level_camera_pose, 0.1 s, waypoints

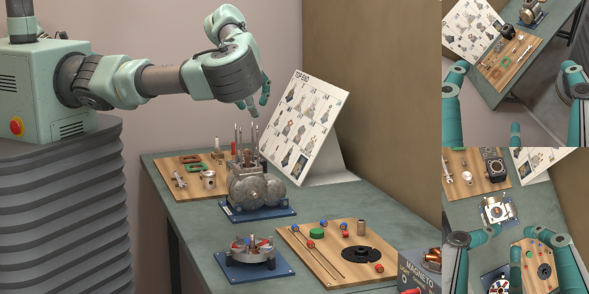R 64 371 1642, 26 86 43, 85 1 -52, 37, tips 0 -33 147, 20 12 147, -20 12 147. L -412 361 2030, 73 66 -16, -21 0 -98, 142, tips 0 82 147, 71 -41 147, -71 -41 147. Base. Camera 669, -1 28 96, 100 4 0
R516593660526586543585501448037t500500500i500500500m500500500 L397590758573566484479500402142t500500500i500500500m500500500 B500500500

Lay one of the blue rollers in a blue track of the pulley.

R522605653527589536582498443015t500512497i487492494m513492494
